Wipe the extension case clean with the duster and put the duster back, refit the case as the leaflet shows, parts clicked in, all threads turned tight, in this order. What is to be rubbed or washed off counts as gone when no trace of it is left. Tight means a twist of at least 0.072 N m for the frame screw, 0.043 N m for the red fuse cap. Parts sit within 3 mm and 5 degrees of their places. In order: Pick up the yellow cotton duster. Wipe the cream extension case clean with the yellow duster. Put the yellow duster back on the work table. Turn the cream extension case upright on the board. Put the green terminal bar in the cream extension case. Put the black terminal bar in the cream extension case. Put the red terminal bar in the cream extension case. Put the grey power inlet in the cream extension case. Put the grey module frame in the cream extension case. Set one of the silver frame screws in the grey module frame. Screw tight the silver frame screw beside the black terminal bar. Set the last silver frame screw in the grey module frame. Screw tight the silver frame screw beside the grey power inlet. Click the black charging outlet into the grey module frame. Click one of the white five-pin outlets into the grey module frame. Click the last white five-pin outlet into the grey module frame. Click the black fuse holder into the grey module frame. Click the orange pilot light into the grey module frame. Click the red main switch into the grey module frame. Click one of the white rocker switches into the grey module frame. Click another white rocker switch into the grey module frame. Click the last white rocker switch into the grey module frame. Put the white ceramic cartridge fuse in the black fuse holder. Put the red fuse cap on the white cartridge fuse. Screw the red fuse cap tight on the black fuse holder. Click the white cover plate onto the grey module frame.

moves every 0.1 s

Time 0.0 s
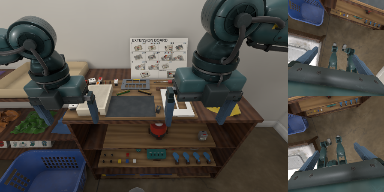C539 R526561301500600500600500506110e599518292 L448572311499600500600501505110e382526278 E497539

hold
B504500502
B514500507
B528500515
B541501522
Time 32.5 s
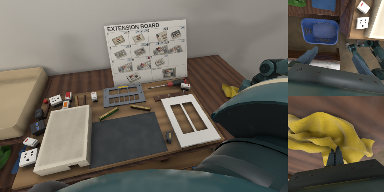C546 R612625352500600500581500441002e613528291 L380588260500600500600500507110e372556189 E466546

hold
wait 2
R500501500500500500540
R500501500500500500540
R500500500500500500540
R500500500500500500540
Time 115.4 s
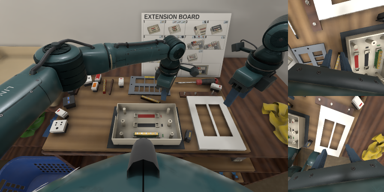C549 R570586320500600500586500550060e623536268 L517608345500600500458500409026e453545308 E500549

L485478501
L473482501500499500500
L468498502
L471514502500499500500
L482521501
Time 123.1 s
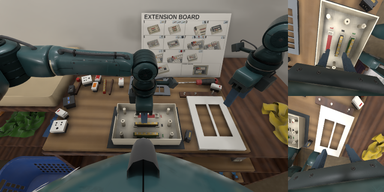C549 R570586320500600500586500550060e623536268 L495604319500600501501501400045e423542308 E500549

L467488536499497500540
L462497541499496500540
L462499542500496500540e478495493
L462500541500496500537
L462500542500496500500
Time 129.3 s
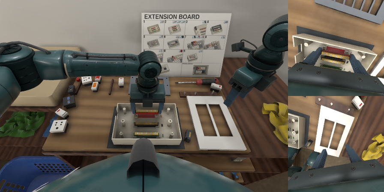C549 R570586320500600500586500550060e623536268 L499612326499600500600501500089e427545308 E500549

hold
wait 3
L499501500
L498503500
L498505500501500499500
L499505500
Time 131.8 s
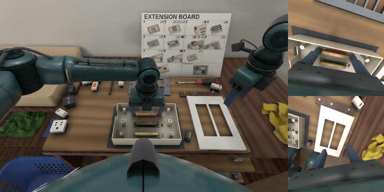C549 R570586320500600500586500550060e623536268 L498616326500600501600500500096e427548308 E500549

L499482500
L499470500
L500461500
L500458501
L500460501
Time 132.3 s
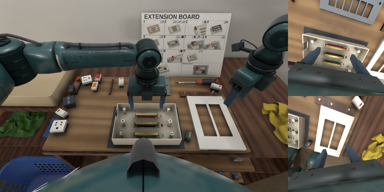C549 R570586320500600500586500550060e623536268 L498600326500600501600500500096e425541308 E500549

L500469500e500481501
L500480500
L500491500
L500497500
hold
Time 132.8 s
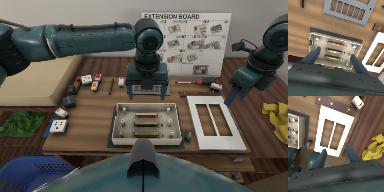C549 R570586320500600500586500550060e623536268 L498591326500600501600500500096e425535308 E500549

L500500500
B500500499
B500500490
B500500473
B500500454
B500500442
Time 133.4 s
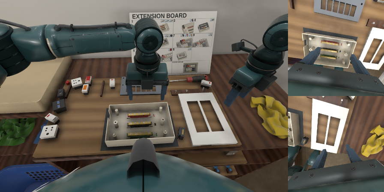C549 R570586320500600500586500550060e622536270 L498591326500600501600500500096e423535307 E500549

B500500438
B500500442
B500500454
B500500471
hold
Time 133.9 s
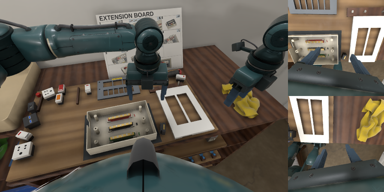C549 R570586320500600500586500550060e623536268 L498591326500600501600500500096e425535308 E500549

hold
hold
hold
hold
L504503496500501500460
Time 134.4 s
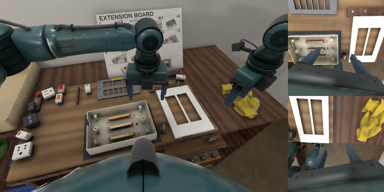C549 R570586320500600500586500550060e623536268 L498591326500600501600500500095e425535308 E500549

L510506491500502500460
L517511484500503500460
L522514479499504500460
L526517475499505500460
L528519474499505500465
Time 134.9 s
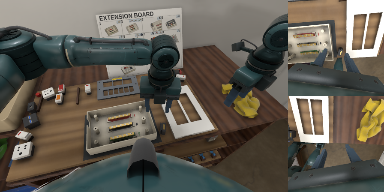C549 R570586320500600500586500550060e623536268 L509598317500600500600500493050e433538309 E500549

L524521477500504500500
L518522484500503500500
L509519491
L504514496
L501508499
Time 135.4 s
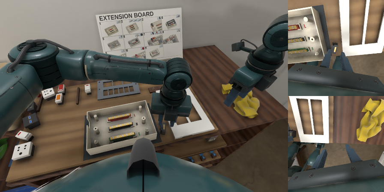C549 R570586320500600500586500550060e623536268 L515607310500600500599500490029e441544309 E500549

L500503500
hold
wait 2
L498505501
L496511502
L495515502500499500500
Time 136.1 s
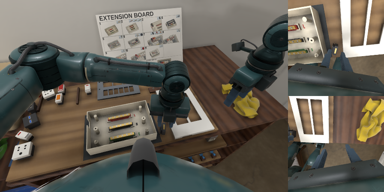C549 R570586320500600500586500550060e623536268 L515609311500600500599500490029e440546309 E500549

L496515501e496505499
L498514501e500502500
L499511500e500505499
L500506500e499505499
Le500500500
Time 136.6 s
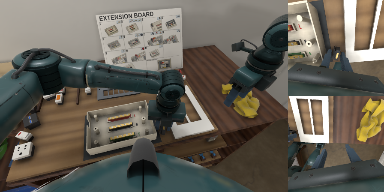C549 R570586320500600500586500550060e623536268 L513616311500600500600500491029e440549308 E500549

hold
hold
hold
L500500500500500500471
hold
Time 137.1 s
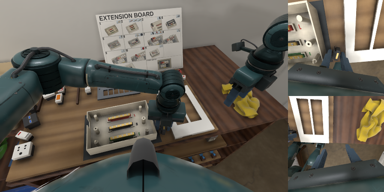C549 R570586320500600500586500550060e623536268 L513615311500600500600500491023e440548309 E500549

hold
hold
hold
hold
L500492500
L500481500
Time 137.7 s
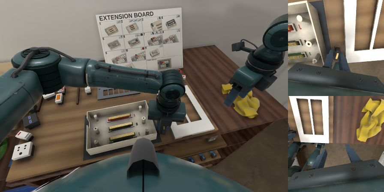C549 R570586320500600500586500550060e623536268 L513614311500600500600500491018e440547309 E500549

L498468500
L493461501
L477468501500497500500
L460480502500494500500
L448491502500492500500e448493493
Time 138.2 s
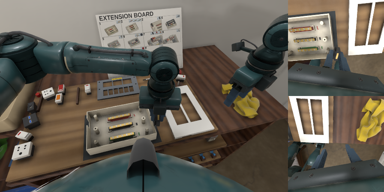C549 R570586320500600500586500550060e623536268 L505599312500600501600500495018e430540309 E500549

L445497502499492500500e448493489
L445500502499492501500
L445501503499492501500
L445501503500491501500
L445501502500492500500
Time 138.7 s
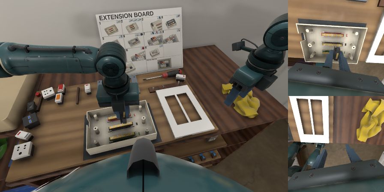C549 R570585320500600500586500550060e623536268 L476598313501600500600499510018e402538300 E500549

L445500502500492500500
L446500502500492501500e458497467
L451501502500492501500e465497468
L458503502500494501500e471496471
L472508502499496500500e483500481
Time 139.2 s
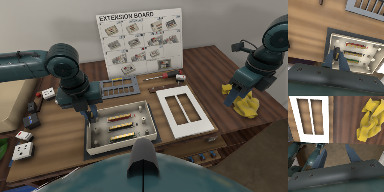C549 R570586320500600500586500550060e623536268 L450600313500600500597500523018e381538283 E500549

L487511501500498500500e493505491
L496508500e498505497
L499503500e501502500
Le500500500
hold
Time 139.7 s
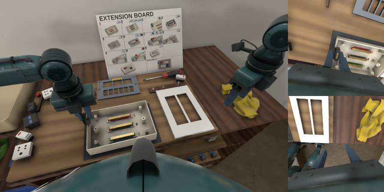C549 R570586320500600500586500550060e623536268 L446602314500600500597500525018e379539281 E500549

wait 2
L500502500
L500505500
L500506500
L501506500
L501506500
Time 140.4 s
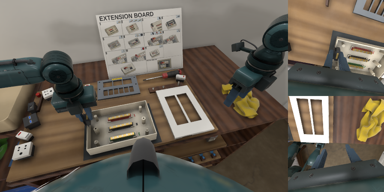C549 R570586320500600500586500550060e623536268 L446604314500600500597500525018e379540281 E500549

L500500500
hold
hold
hold
hold
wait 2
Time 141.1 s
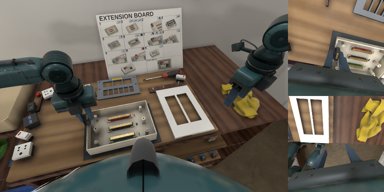C549 R570586320500600500586500550060e623536268 L446604314500600500597500525018e379540281 E500549

L501500499500499501500
hold
L501502500
L500504500
L500506500
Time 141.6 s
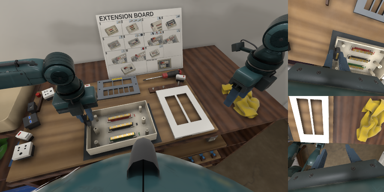C549 R570586320500600500586500550060e623536268 L446605313499600500597501526018e380540281 E500549

L500506500
L500506500
L500506500
L500506500
L500506500
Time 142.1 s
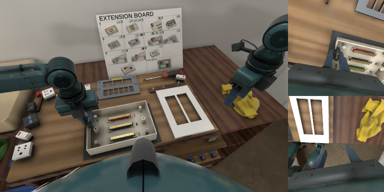C549 R570586320500600500586500550060e623536268 L446608313499600500597500526018e380542281 E500549

L500506500
L500506500
L500506500
L500506500
L500506500
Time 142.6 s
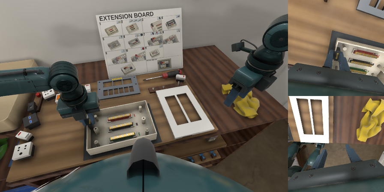C549 R570586320500600500586500550060e623536268 L446611313499600500597501526018e380543282 E500549

hold
L500500500
hold
hold
hold
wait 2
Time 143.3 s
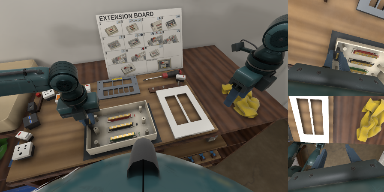C549 R570586320500600500586500550060e623536268 L446611313499600500597501526018e380543281 E500549

L500500500500500500510
L500500500500500500507
hold
hold
L500499500
L500492500
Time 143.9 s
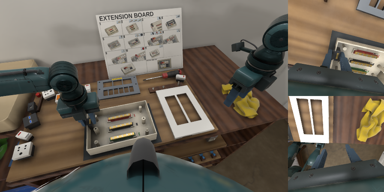C549 R570586320500600500586500550060e623536268 L446611313499600500597501526025e380543281 E500549

L500483502500500500540
L504479515500500500540
L508480530500501500540
L513487543500501500532
L515495550
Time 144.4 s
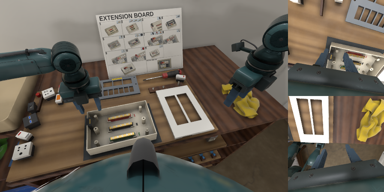C549 R570586320500600500586500550060e623536268 L449602324499600500597500525053e385540287 E500549

L516500554500501500500e531499527
L516501555e535497527
L516500555500501500500
L516501555500501500500
L516502555
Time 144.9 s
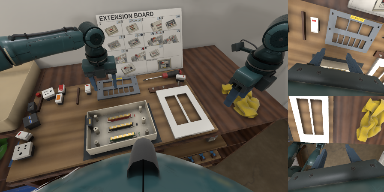C549 R570586320500600500586500550060e623536268 L457602352499600499597501523067e404540301 E500549

L516503554501501499500
L514512545
L510523534501501500500
L505526520
L502522509
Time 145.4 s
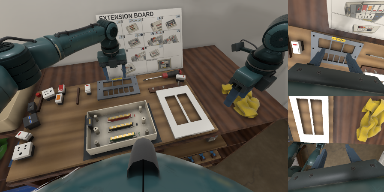C549 R570586320500600500586500550060e623536268 L463609372500600499598500522067e427545308 E500549

L500513502
hold
hold
hold
L500501500
hold
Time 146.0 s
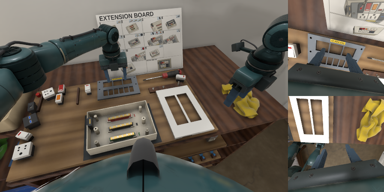C549 R570586320500600500586500550060e623536268 L463612373500600500598500522067e428547308 E500549

hold
hold
L500507499
L499515499501500500500
L499518499
L499514500
